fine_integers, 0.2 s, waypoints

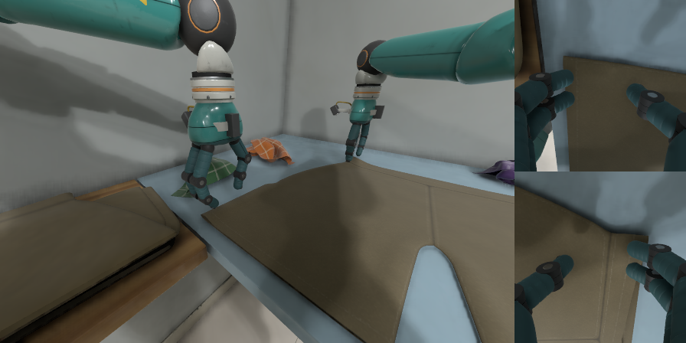R 674 -281 4, 0 -1 -100, 77 -64 0, 50, tips 0 -34 146, 12 33 147, -12 33 147. L 460 59 9, 0 -1 -100, 77 -64 0, 49, tips 0 34 145, 12 -32 146, -12 -32 146. Base. Head 0 25. Camera 194 0 169, 91 0 -42, 0 -100 0
67397,-28104,435,28367,13340,-123,4987,0,-3425,14566,1151,3272,14667,-1152,3272,14667,46021,5901,887,28338,13355,-122,4927,0,3388,14527,1151,-3248,14625,-1152,-3249,14624,0,0,0,-12,4368

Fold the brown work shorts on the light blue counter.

67348,-28207,-616,28428,13203,-113,5007,0,-3423,14572,1151,3280,14605,-1151,3280,14605,46024,6003,-213,28385,13235,-107,4981,0,3421,14532,1151,-3287,14630,-1152,-3287,14630,-13,6,0,5,4369
